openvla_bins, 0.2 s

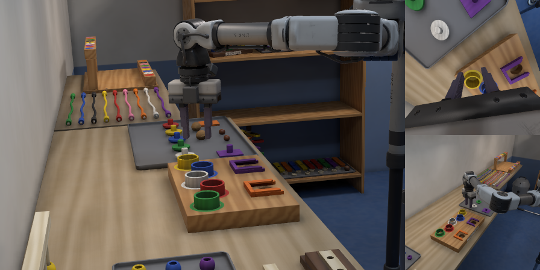R -12 -4 1536, 5 97 24, 97 1 -25, 40. Base. Camera 481, -5 -97 -25

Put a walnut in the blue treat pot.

128 120 165 130 147 133 93 128 128 128
